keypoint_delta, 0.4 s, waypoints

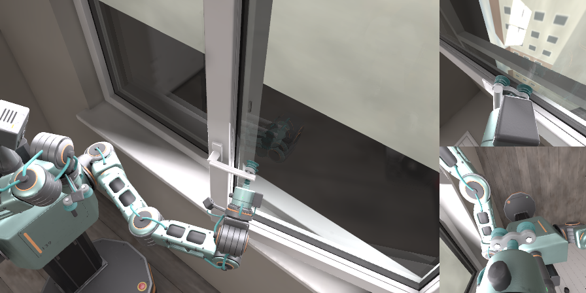R -353 792 493, 0 100 0, -63 0 -77, 40. L 80 744 562, 26 -54 80, 12 84 53, 40. Camera 2160, 0 77 64, 100 0 0

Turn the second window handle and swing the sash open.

R498500499500500499500500499 L471501440498498499498498498
